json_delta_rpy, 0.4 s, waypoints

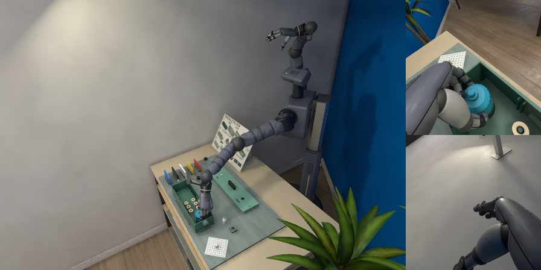R 222 8 826, 68 7 -73, 59 54 60, 96, tips 15 -12 123, 21 106 124, 4 106 125, -13 107 122, -28 104 102. L 349 877 77, 23 19 -95, 64 -77 0, 34, tips 16 -12 124, 15 -78 125, 7 -43 74, -10 -40 66, -21 -39 59. Base. Camera -243 1629 1219, 47 -70 -53, -86 -51 -10

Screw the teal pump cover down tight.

{"right": {"position": {"x": 0.0, "y": 0.1, "z": 0.0}}, "left": {"position": {"x": 1.2, "y": 1.1, "z": 0.3}, "rotation": {"roll": -6.0, "pitch": 6.5, "yaw": -37.4}, "grip": 0.17, "thumb": {"thumb_x": 0.1, "thumb_y": -20.7, "thumb_z": -3.2}, "index": {"index_x": 2.0, "index_y": 18.4, "index_z": -3.2}, "middle": {"middle_x": 0.0, "middle_y": -0.1, "middle_z": -5.2}, "ring": {"ring_x": 0.0, "ring_y": 0.0, "ring_z": -5.1}, "little": {"little_x": 1.0, "little_y": -1.0, "little_z": -4.3}}}
